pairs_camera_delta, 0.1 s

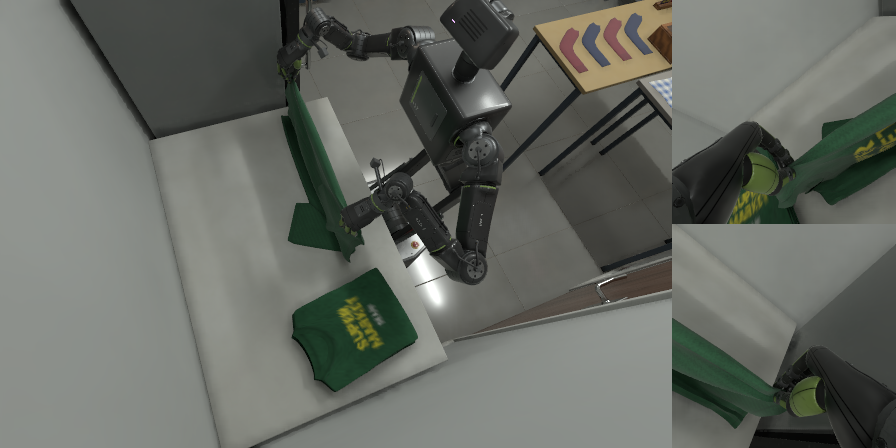R -166 -524 1309, -9 39 92, -93 30 -22, 0, tips 15 38 125, 22 50 126, 3 51 127, -12 47 122, -28 49 109. L 44 -3 1114, -9 38 92, 93 -30 22, 1, tips 16 -37 125, 21 -53 126, 9 -53 126, -12 -47 122, -27 -49 109. Base. Camera 1261, 8 -38 -92

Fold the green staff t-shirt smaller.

R: position x=+11 y=-8 z=-7 rotation rx=+0.0 ry=+0.1 rz=-0.1 thumb thumb_x=+6 thumb_y=+42 thumb_z=-23 index index_x=-4 index_y=-25 index_z=-13 middle middle_x=+2 middle_y=-14 middle_z=-8 ring ring_x=+0 ring_y=+0 ring_z=+0 little little_x=+0 little_y=+0 little_z=+0 | L: position x=+11 y=-8 z=-8 rotation rx=+0.0 ry=+0.2 rz=+0.0 grip=-1 thumb thumb_x=+5 thumb_y=-41 thumb_z=-23 index index_x=-2 index_y=+24 index_z=-12 middle middle_x=-4 middle_y=+13 middle_z=-7 ring ring_x=+0 ring_y=+0 ring_z=+0 little little_x=+0 little_y=+0 little_z=+0 | base forward=+0 left=+0 turn_left=+0.0
